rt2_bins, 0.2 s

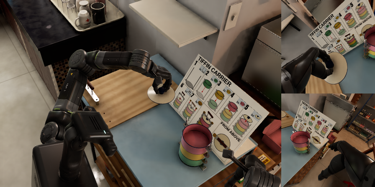R 585 -227 256, -11 27 -96, 92 39 0, 96, tips 15 -12 123, 21 106 124, 4 106 125, -13 107 122, -28 104 102. L 556 235 223, -1 0 -100, -99 -13 1, 19, tips 15 -29 124, 24 -65 125, 6 -60 125, -10 -42 56, -22 -42 51. Base. Camera 111 -484 1088, 30 62 -73, 90 -43 1

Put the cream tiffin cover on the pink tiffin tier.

0 128 128 128 128 128 128 0 128 128 128 128 128 128 128 128 128 128 128 128 128 128 128 141 94 138 128 128 128 245 128 128 128 128 128 128 128 128 128 128 128 128 128 128 128 128 128 128
